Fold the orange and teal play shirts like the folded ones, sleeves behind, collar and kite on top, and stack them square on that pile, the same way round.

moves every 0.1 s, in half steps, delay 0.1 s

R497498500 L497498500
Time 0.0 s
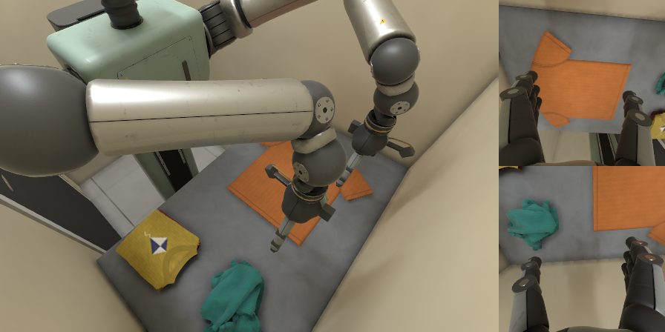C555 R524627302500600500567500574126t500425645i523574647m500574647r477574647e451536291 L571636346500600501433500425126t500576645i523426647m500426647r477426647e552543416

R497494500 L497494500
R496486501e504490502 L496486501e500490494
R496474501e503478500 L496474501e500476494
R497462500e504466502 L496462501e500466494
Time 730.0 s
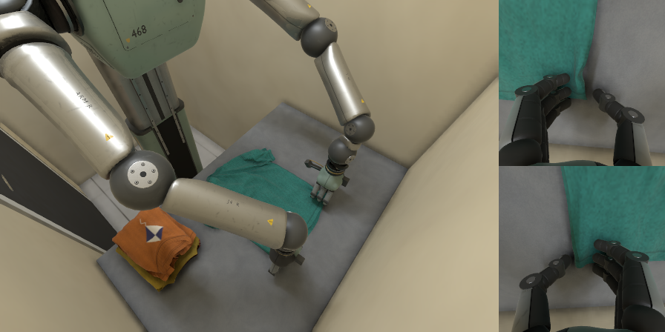C555 R523690296506600499563497577031t500475645i523526646m500524647r477523647e454582303 L564691353501600496564502577032t500526645i523474646m500476647r477477646e547585420

R494504500t500505500m500495500r500495500 L497504503t500495500i500505500m500506500r500504500
Rt500505500m500495500r500495500 Lt500495500m500506500r500504500
R494504500t500505500i500496500m500494500r500495500 L497502503t500495500i500505500m500506500r500504500
R494506500t500505500i500496500m500494500r500495500 Lt500495500i500505500m500506500r500504500
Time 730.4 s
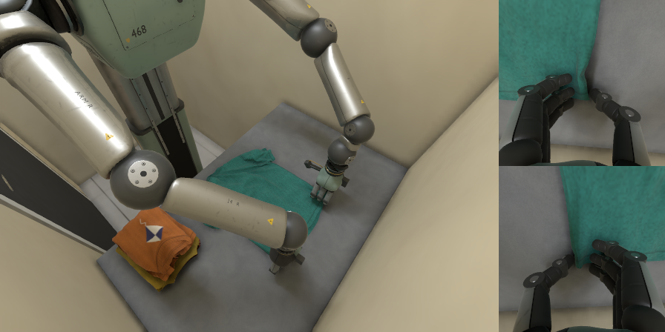C555 R523690296506600499563497577021t500480645i523524646m500520647r477517647e454582303 L564691353501600496564502577021t500520645i523477646m500482647r477481646e547585420

R496506498t500505500i500496500m500494500r500495500 L498504504t500495500m500506500r500504500
R494506500t500505500i500496500m500494500r500495500 L497506503t500495500i500505500m500506499r500504500
Rt500505500i500496500m500494499r500495500 Lt500495500i500505500m500506499r500505500
R493506498t500505500i500496500m500494499r500495500 Lt500495500m500506499
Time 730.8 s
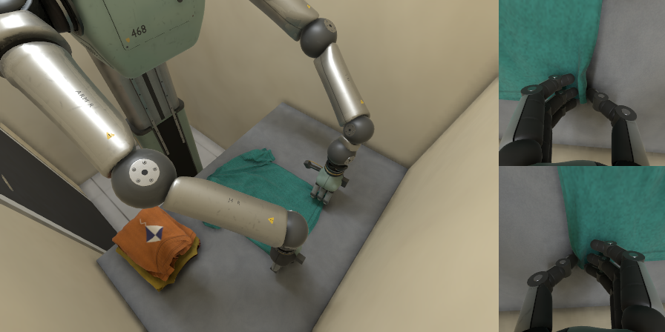C555 R523690296506600499563497577012t500485645i523521646m500515647r477512647e454582304 L563691352501600496564502577010t500515645i523481646m500487647r477486646e547585419

Rt500505500i500496500m500494499r500495500 L500506506t500495500i500505500m500505500r500505500
Rt500505500m500495500r500495500 Lt500495500i500499500m500505500r500505500
Rt500505500i500501500m500495500r500495500 Lt500495500i500499500m500505500r500505500
Rt500505500m500495500r500494500 Lt500494500m500506500r500505500
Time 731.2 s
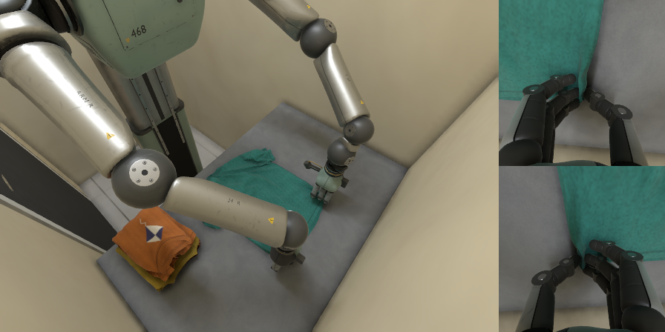C555 R523690296506600499563497577002t500491645i523520646m500511647r477506647e454582304 L563691352501600496564502577002t500510645i523482646m500491647r477491647e547585419

Rt500505500m500499500r500495500 Lt500494499m500501499r500505500
Rt500506500 Lt500493499r500505500
Rt500502499m500497499r500499499 Lt500498499r500505500
Rt500507496i500497500m500493498r500496498 Lt500495498i500501500m500505499r500501499
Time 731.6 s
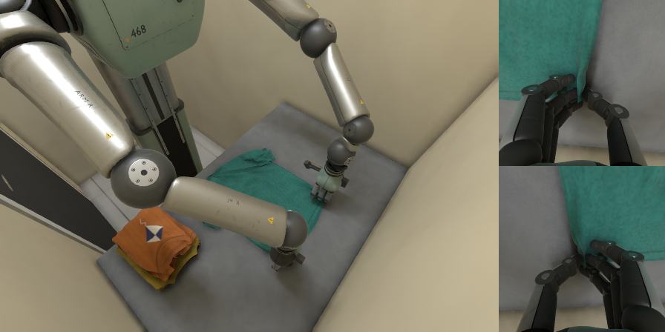C555 R523690296506600499563497577001t500493646i523521646m500512648r477501647e454582304 L563691353502600496564502577000t500507646i523481646m500489647r477497647e547585419

Rt500513493i500493499m500489496r500494497 Lt500490495i500505499m500509498r500503498
Rt500516492i500492498m500487496r500492497 Lt500484492i500508498m500512496r500505497e504486483
Le510472481
L498506504t500485492e514460473
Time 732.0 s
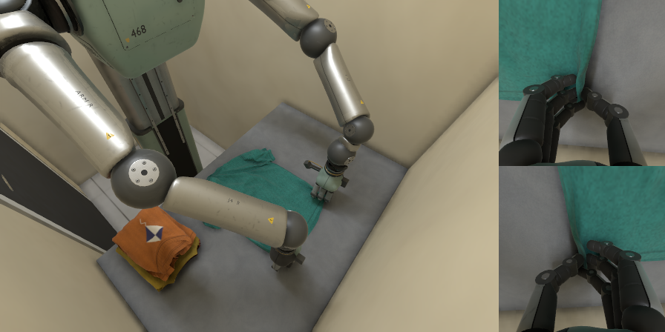C555 R523690296506600499563497577000t500495645i523515645m500512647r477495644e454582304 L563691352502600496564502577000t500506645i523485645m500489647r477501645e547585419

Lt500485492e509468474
R496506501 Lm500513496e505474475
Le503476476
Le502474472
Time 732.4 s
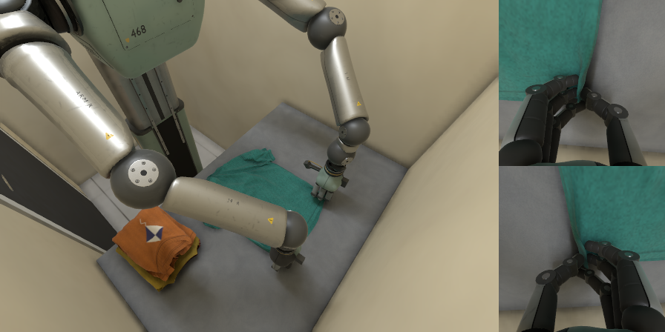C555 R523690296506600499563497577000t500495645i523513644m500513648r477492643e454582304 L564691353502600496564502577000t500505645i523488644m500489647r477503644e550577415

Le501474470
Le498478473
hold
hold
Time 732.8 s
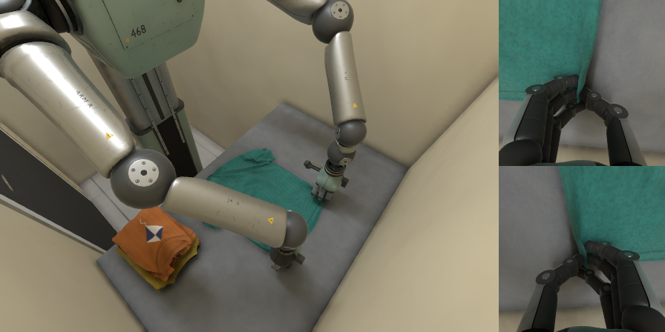C555 R523690296506600499563497577000t500495645i523513644m500513648r477492643e454582304 L564691353502600497564501577000t500505645i523488644m500489647r477503644e551570411

hold
hold
Re511496507
Re515488506
Re518484506
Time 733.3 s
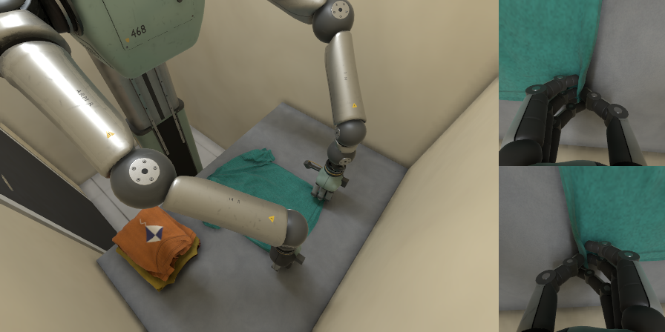C555 R523690296506600499563497577000t500495645i523513644m500513648r477492643e455581303 L564691353502600496564502577000t500505645i523488644m500489647r477503644e551570411

Re519482507
Re519482507
Re519482507
Re519482507
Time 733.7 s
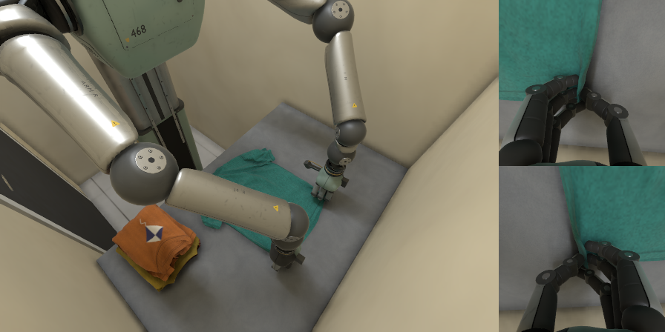C555 R523690296506600499563497577000t500495645i523513644m500513648r477492643e457577303 L564691353502600496564502577000t500505645i523488644m500489647r477503644e551570411

hold
Re512496511
hold
hold
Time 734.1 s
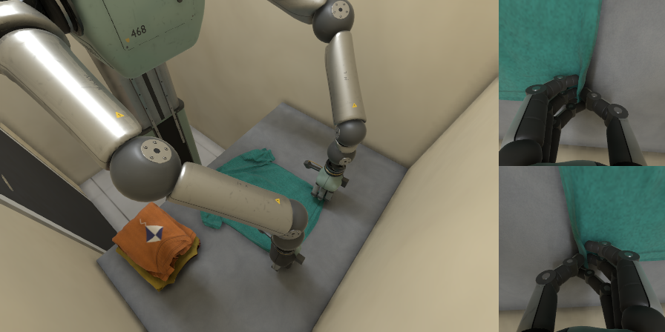C555 R523690296506600499563497577000t500495645i523513644m500513648r477492643e459573302 L564691353502600496564502577000t500505645i523488644m500489647r477503644e551570411

hold
R496492498499502498500 L501492502499502498500
R497478497499504496500 L504476499497502497500
R500464494499504496500i500499500 L507460496495502497500i500501500
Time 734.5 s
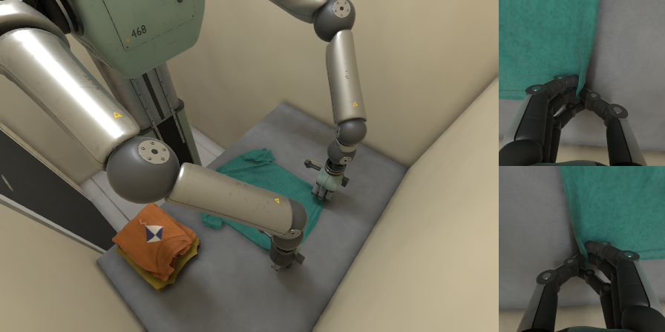C555 R523689295507600498564497577000t500497644i523513644m500514649r477492643e459572301 L564690353502600496564502576000t500504644i523488644m500488648r477503644e552569412

R500454494498504494500 L509450495495502497500
R502450496499504493500m500484494 L510446497495502497500e516466513
R500450494499504493500 L510446494492504496500e516464513
R504446492499504493500 L515444490492502496500
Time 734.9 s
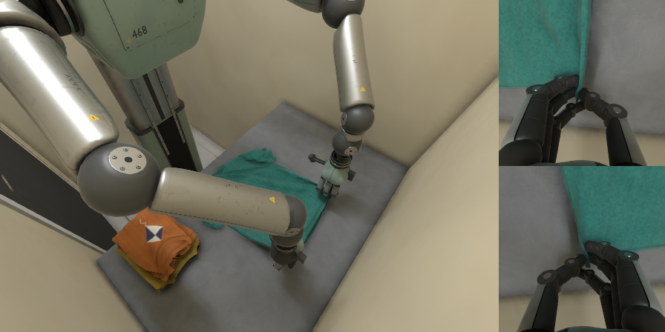C555 R524679294511599497566494575000t500498644i523513644m500515649r477492643e454567294 L567680351505600491566503575000t500503644i523488645m500487648r477503644e556563416

R506444492496502493500 L517442489493502495500
R505446493496502493500 L518442490493502495500
R506444492498504494500 L517442489495502497500
R506444492498502494500e494466487 L518442487495502497500
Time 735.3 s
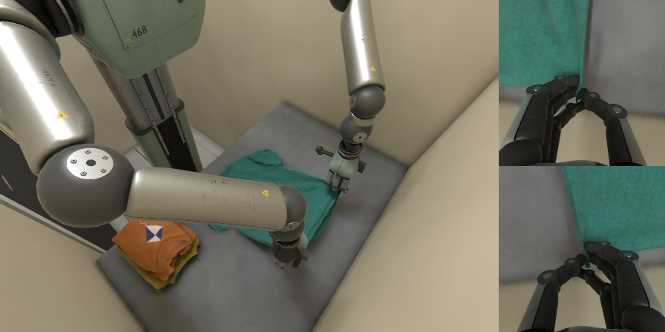C555 R526668292517598495567493574000t500498644i523513644m500515649r477492643e450560288 L571668349508599486567505574000t500503644i523488645m500487648r477503644e559555421

R508444494496502493500 L518444484493502495500
R506448495496502493500 L518446487493500495500
R506450492496502495500 L520448486495500497500
R508452494496502495500 L517452486495502497500
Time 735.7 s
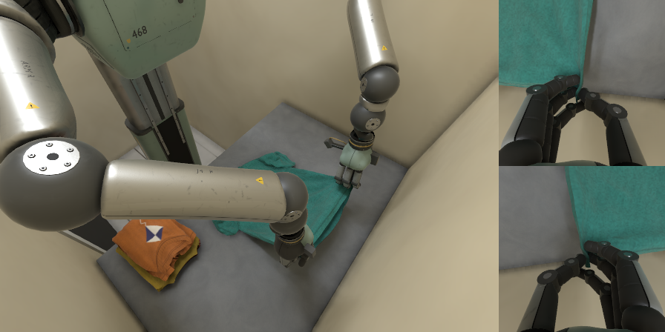C555 R528656290521597492568491573000t500498644i523513644m500515649r477492643e447553285 L575656345511598481568507573000t500503644i523488645m500487648r477503644e561549424

R508456494498502494500 L517456486495502497500
R506460495499502496500 L515460487495500497500e500476494
R505466496497502497500 L512466490e499482493
R502480499 L506478495499500498500e499492490
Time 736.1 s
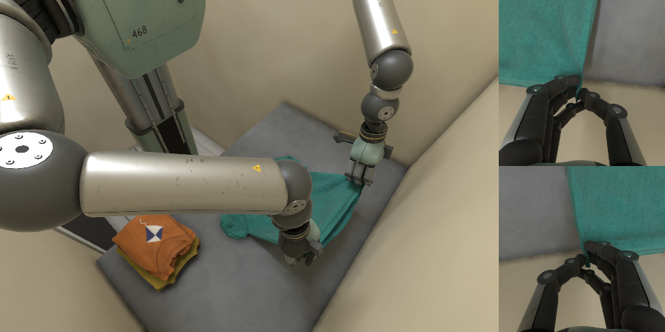C555 R530647289525596490569490572000t500498644i523513644m500515649r477492643e445548283 L580647342512597477568508572000t500503644i523488645m500487648r477503644e562544425

hold
hold
hold
hold
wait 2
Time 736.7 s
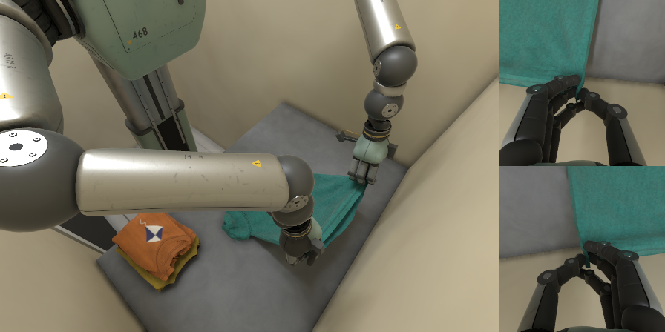C555 R530646289525596489569490572000t500498644i523513644m500515649r477492643e445547283 L580645341513597477568508572000t500503644i523488645m500487648r477503644e562543425

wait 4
R497500500 L497500500
R497508500 L497510500
R497524500e505522503 L498524501e499528496
R497538503e504538502 L498538501e499544496
R497548503e503550503 L498548501e499554496
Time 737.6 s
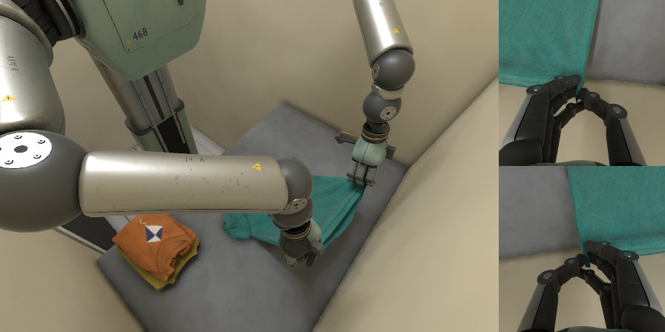C555 R530648288525596489569490572000t500498644i523513644m500515649r477492643e445549283 L580648341513596477569508572000t500503644i523488645m500487648r477503644e562545425

R500548500e503550503 L498548501e498550494
R498548501e503550503 L498548501e498548494
R497542503e503546503 L497540500e498546494
R497534503e503538503 L497532503e499540496
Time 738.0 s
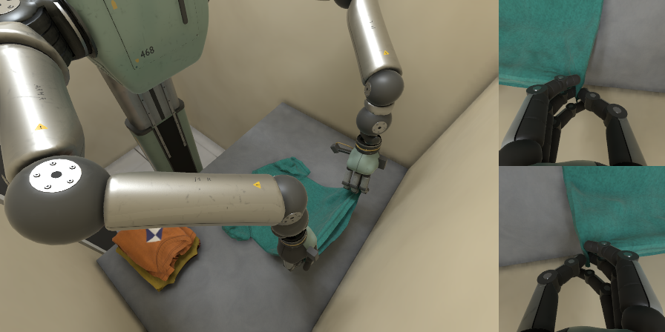C555 R530659288525596489569490572000t500498644i523513644m500515649r477492643e446560283 L580660341513597477568508572000t500503644i523489645m500487648r477503644e562556425

R497532500e504534502 L497530503e499536496
R498536501e504540502 L498538501e498542494
R498542501e501546502 L498542501e498546494
R498538501e501546502 L498538501e499544496
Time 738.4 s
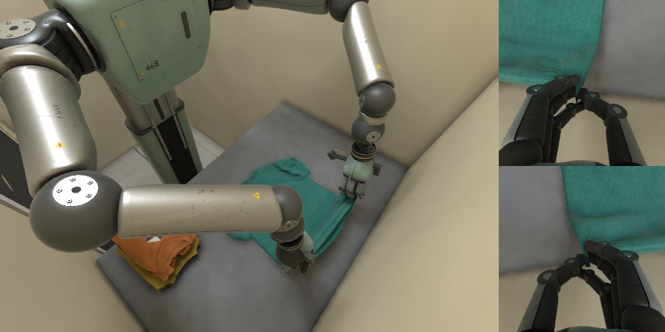C555 R530668289525596489569490572000t500498644i523513644m500515649r477492643e446568283 L580668341513596477568508572000t500503644i523489645m500487648r477503644e562564425

R498528501e500538500 L497526500e500538497
R497514503 L497514500
hold
hold
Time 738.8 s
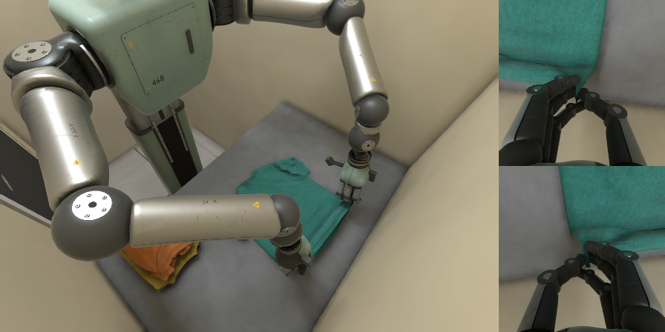C555 R530674289525596489569490572000t500498644i523513644m500515649r477492643e445575283 L580674341513596477568508572000t500503644i523489645m500487648r477503644e562572425

hold
hold
hold
hold
R503506495 L505506496
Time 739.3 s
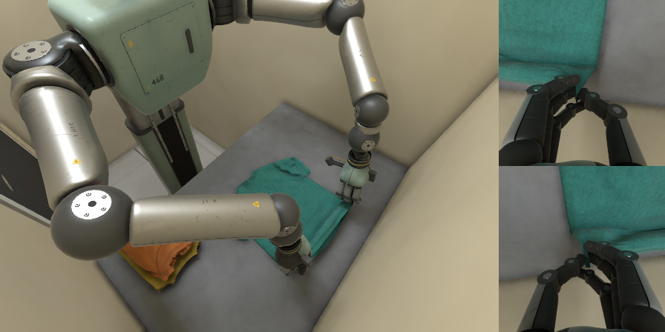C555 R530674289525596489569490572000t500498644i523513644m500515649r477492643e445575283 L580674341513597477568508572000t500503644i523489645m500487648r477503644e562572425

R511514488 L511514491
R516520484 L515520487
R519522482500500503500 L519524482501502502500
R519524479 L519526482503502500500
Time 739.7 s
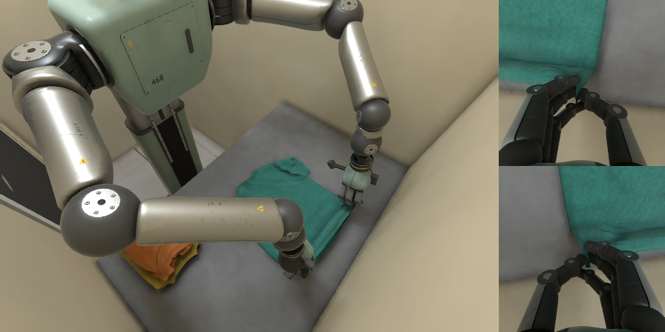C555 R533677286525596489569490572000t500498644i523513644m500515649r477492643e448577284 L583677339513597477568508572000t500503644i523489645m500487648r477503644e561574422

R520524480 L519524482
R519524482501498502500 L520522483
R517522483500498503500 L518524484500500500500
R517518483 L517522486503500500500
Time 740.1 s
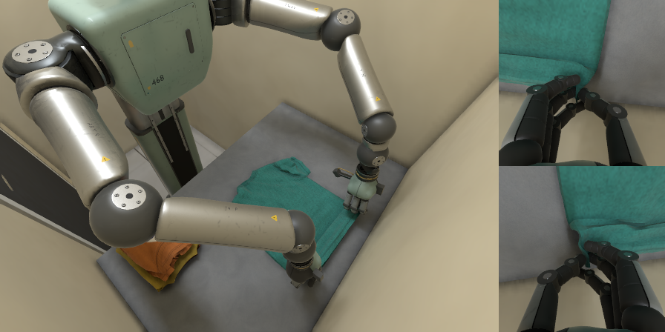C555 R537683282523597490569491572000t500498644i523513644m500515649r477492643e453581289 L587683335512597478569507572000t500503644i523489645m500487648r477503644e558578415

R512516487 L514518488
R505510493 L505508493
hold
R497496500500500500500
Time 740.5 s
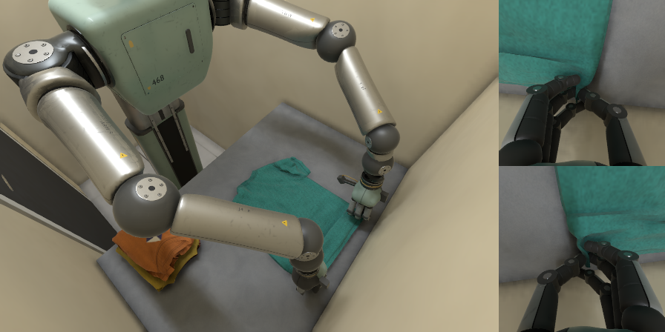C555 R541687279522597490569492572000t500498644i523513644m500515649r477492643e457584293 L590687332512597480569507572000t500503644i523489645m500487648r477503644e555581408

hold
L498498501
hold
hold
